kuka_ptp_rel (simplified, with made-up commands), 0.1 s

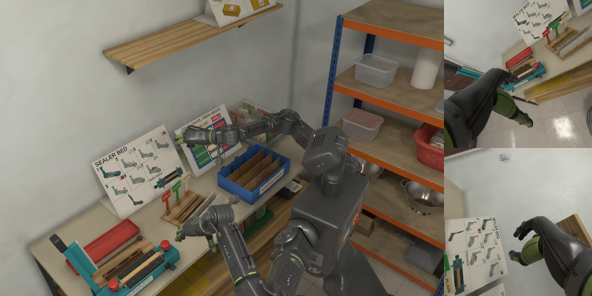R joints 105 18 -87 89 34 -59 36, 643 29 403, 75 -14 -65, 56 66 50, 33, tips 15 23 124, 23 71 125, 6 71 125, -10 40 66, -22 39 59. L joints 50 113 -16 132 106 -74 33, 309 361 344, 0 0 -100, -100 0 0, 96, tips 15 12 123, 21 -106 124, 4 -106 125, -13 -107 122, -28 -104 102. Torso joints 402. Base. Camera -273 989 1361, 48 -64 -60, -81 -58 -4

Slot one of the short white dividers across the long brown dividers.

R: PTP_REL {A1 -0.25, A2 -1.55, A3 0.30, A4 -1.16, A5 3.62, A6 -3.96, A7 5.44}
R: GRIP(33.6)
L: PTP_REL {A1 0.03, A2 0.01, A3 -0.06, A4 0.02, A5 -0.02, A6 0.02, A7 0.00}
